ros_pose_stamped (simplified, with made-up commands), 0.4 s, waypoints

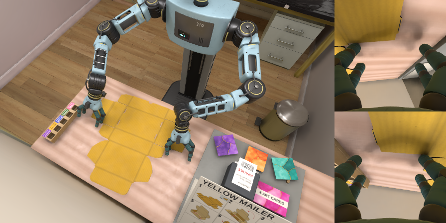R 678 -287 31, 52 -13 -85, 1 99 -15, 87, tips 19 -52 131, 19 51 131, -19 52 131, -19 -52 131. L 634 190 31, 48 21 -85, -18 97 14, 90, tips 19 52 131, 19 -54 131, -19 -52 131, -19 52 131. Base. Camera 888 258 911, -42 -22 -88, -46 89 0
right_pose: {position: {x: 0.6776, y: -0.2866, z: 0.0314}, orientation: {x: -0.017, y: 0.960, z: -0.072, w: 0.269}}
right_gripper: {position: 0.0871}
right_thumb: {thumb_x: 0.0186, thumb_y: -0.0518, thumb_z: 0.1312}
right_index: {index_x: 0.0186, index_y: 0.0514, index_z: 0.1309}
right_middle: {middle_x: -0.0186, middle_y: 0.0523, middle_z: 0.1310}
right_ring: {ring_x: -0.0186, ring_y: -0.0523, ring_z: 0.1310}
left_pose: {position: {x: 0.6338, y: 0.1905, z: 0.0310}, orientation: {x: -0.068, y: 0.960, z: 0.093, w: 0.257}}
left_gripper: {position: 0.0898}
left_thumb: {thumb_x: 0.0186, thumb_y: 0.0524, thumb_z: 0.1305}
left_index: {index_x: 0.0186, index_y: -0.0536, index_z: 0.1307}
left_middle: {middle_x: -0.0186, middle_y: -0.0524, middle_z: 0.1310}
left_ring: {ring_x: -0.0186, ring_y: 0.0525, ring_z: 0.1310}
base: {forward: 0.0000, left: 0.0000, turn_left: 0.000}

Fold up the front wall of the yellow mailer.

right_pose: {position: {x: 0.6126, y: -0.2728, z: 0.0287}, orientation: {x: 0.010, y: 0.961, z: -0.083, w: 0.263}}
right_gripper: {position: 0.0881}
right_index: {index_x: 0.0186, index_y: 0.0525, index_z: 0.1314}
right_middle: {middle_x: -0.0186, middle_y: 0.0525, middle_z: 0.1314}
right_ring: {ring_x: -0.0186, ring_y: -0.0525, ring_z: 0.1314}
left_pose: {position: {x: 0.5993, y: 0.2072, z: 0.0296}, orientation: {x: -0.035, y: 0.962, z: 0.088, w: 0.257}}
left_gripper: {position: 0.0890}
left_thumb: {thumb_x: 0.0186, thumb_y: 0.0534, thumb_z: 0.1315}
left_index: {index_x: 0.0186, index_y: -0.0528, index_z: 0.1309}
left_middle: {middle_x: -0.0186, middle_y: -0.0528, middle_z: 0.1309}
left_ring: {ring_x: -0.0186, ring_y: 0.0529, ring_z: 0.1309}
base: {forward: -0.0002, left: -0.0007, turn_left: 0.000}
